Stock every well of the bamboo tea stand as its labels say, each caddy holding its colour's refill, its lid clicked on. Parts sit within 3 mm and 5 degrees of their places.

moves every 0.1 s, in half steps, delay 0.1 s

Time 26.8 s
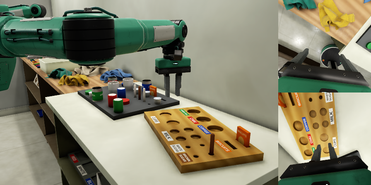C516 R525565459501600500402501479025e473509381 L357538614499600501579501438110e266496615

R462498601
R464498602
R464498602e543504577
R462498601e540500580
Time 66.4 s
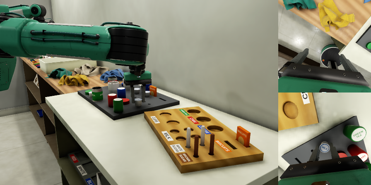C516 R495586505500600500402500479034e489516413 L357538614499600500579501438110e265496615

R536454432
R546468414
R554482404
R556490402
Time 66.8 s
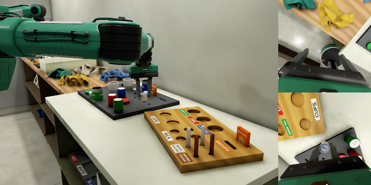C516 R503577492500600500402500479034e485513401 L357538614499600500579501438110e265496615

R556494402
R554498402
R554498402
R554498404
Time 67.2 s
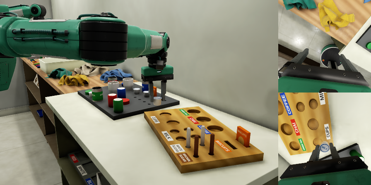C516 R515576471500600500402500478034e477511387 L357538614499600500579501438110e265496615

R556498404
R556500404
R554502404
R554506404e482500477
